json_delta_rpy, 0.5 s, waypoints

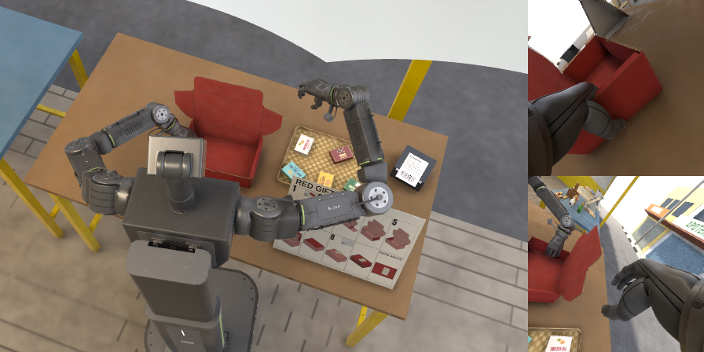R 523 -284 1151, 14 21 -97, 55 79 25, 37, tips 12 14 104, 18 64 106, 3 64 105, -11 63 102, -23 66 92. L 463 117 819, -2 0 -100, 15 99 -1, 3, tips 13 -30 103, 17 -46 105, 4 -46 105, -11 -46 102, -23 -46 91. Base. Camera -466 -237 2533, 45 3 -89, 15 -99 4

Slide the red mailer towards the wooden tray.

{"right": {"position": {"x": -0.8, "y": 0.8, "z": 0.7}, "rotation": {"roll": -0.1, "pitch": -0.1, "yaw": 0.0}, "thumb": {"thumb_x": 0.1, "thumb_y": 0.8, "thumb_z": 0.0}, "index": {"index_x": 0.0, "index_y": -0.1, "index_z": 0.0}, "middle": {"middle_x": -0.1, "middle_y": 0.6, "middle_z": 0.1}, "ring": {"ring_x": 0.0, "ring_y": -0.1, "ring_z": -0.1}, "little": {"little_x": 0.1, "little_y": 0.2, "little_z": 0.0}}, "left": {"position": {"x": -0.3, "y": 0.5, "z": 0.3}, "rotation": {"roll": -0.1, "pitch": 0.0, "yaw": 0.1}, "grip": 0.00, "thumb": {"thumb_x": 1.5, "thumb_y": -32.0, "thumb_z": -18.0}, "index": {"index_x": -0.6, "index_y": 22.0, "index_z": -11.9}, "middle": {"middle_x": 0.4, "middle_y": 8.0, "middle_z": -4.0}, "ring": {"ring_x": 0.3, "ring_y": 2.6, "ring_z": -1.8}, "little": {"little_x": -0.3, "little_y": -0.5, "little_z": 0.0}}, "base": {"forward": 25.0, "left": -31.6, "turn_left": 1.1}}
